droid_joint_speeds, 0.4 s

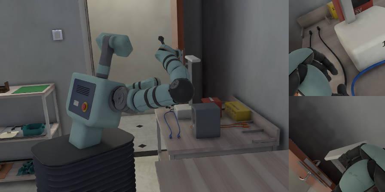R joints -7 103 73 138 93 -49 152, 444 -170 398, 36 92 -15, 92 -37 -8, 61, tips 13 -11 103, 13 89 104, 5 37 63. L joints 75 41 -44 94 85 -73 56, 609 11 20, -19 -32 -93, -87 50 0, 12, tips 14 -22 90, 15 -56 91, 5 -37 62. Torso joints 92. Base. Camera -559 -1241 574, 58 77 -26, 78 -62 -6

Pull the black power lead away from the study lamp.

[0.00, 0.00, 0.00, 0.00, 0.00, 0.00, 0.00, 0.25, 0.000, 0.000, 0.000, 0.000, 0.000, 0.000, 0.000, 0.000, 0.000, -0.06, -0.05, -0.02, -0.03, -0.09, 0.07, -0.05, 0.85, 0.000, 0.000, 0.000, 0.000, 0.000, 0.000, 0.000, 0.000, 0.000, 0.000, 0.000, 0.000, 0.000]
